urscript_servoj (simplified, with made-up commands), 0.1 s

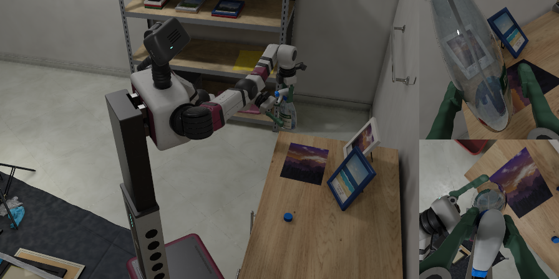R joints 87 -9 31 12 -105 -139, 599 -12 1146, 9 0 -100, -17 -99 -1, 32. L joints 40 4 37 -89 56 -104, 607 -13 1031, 41 -88 -22, -91 -40 -9, 84. Torso joints 872. Camera -367 -1284 2242, 32 69 -65, 89 -45 -3
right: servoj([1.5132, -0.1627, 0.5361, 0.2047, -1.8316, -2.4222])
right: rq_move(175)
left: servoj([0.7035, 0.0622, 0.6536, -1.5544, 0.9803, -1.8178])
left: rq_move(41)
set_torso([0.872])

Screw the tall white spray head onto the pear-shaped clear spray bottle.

right: servoj([1.5105, -0.1630, 0.5446, 0.2039, -1.8366, -2.4203])
right: rq_move(255)
left: servoj([0.7198, 0.0501, 0.6280, -1.5525, 0.9686, -1.8287])
left: rq_move(143)
